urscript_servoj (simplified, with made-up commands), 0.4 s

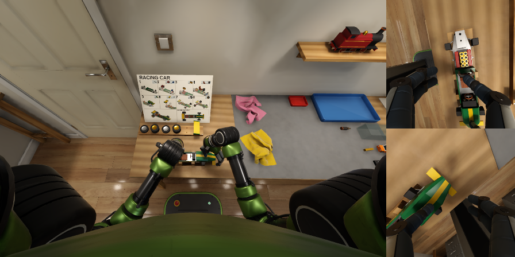R joints -17 -13 118 22 -87 150, 339 -99 886, -28 -8 -96, -58 -78 24, 64, tips 0 -41 145, 12 40 146, -12 40 146. L joints -35 -20 129 -17 -79 -164, 330 98 919, -8 16 -98, 96 -25 -12, 47, tips 0 32 145, 12 -33 147, -12 -32 147. Torso joints 697. Base. Head 0 62. Camera 95 0 1684, 47 0 -88, 0 -100 0
right: servoj([-0.2964, -0.2284, 2.0575, 0.3825, -1.5258, 2.6226])
right: rq_move(126)
right: set_thumb([0.000, -0.041, 0.145])
right: set_index([0.012, 0.040, 0.146])
right: set_middle([-0.012, 0.040, 0.146])
left: servoj([-0.6170, -0.3469, 2.2440, -0.3005, -1.3834, -2.8606])
left: rq_move(160)
left: set_thumb([0.000, 0.032, 0.145])
left: set_index([0.012, -0.033, 0.147])
left: set_middle([-0.012, -0.032, 0.147])
set_torso([0.697])
set_base([0.000, 0.000, 0.0000])
set_head([-0.0005, 1.0837])

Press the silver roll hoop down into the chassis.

right: servoj([-0.2975, -0.2265, 2.0546, 0.3814, -1.5283, 2.6232])
right: rq_move(125)
right: set_thumb([0.000, -0.042, 0.145])
left: servoj([-0.6120, -0.3510, 2.2197, -0.2971, -1.3595, -2.8578])
left: rq_move(156)
left: set_thumb([0.000, 0.034, 0.146])
left: set_index([0.012, -0.032, 0.147])
set_base([0.000, 0.000, -0.0001])
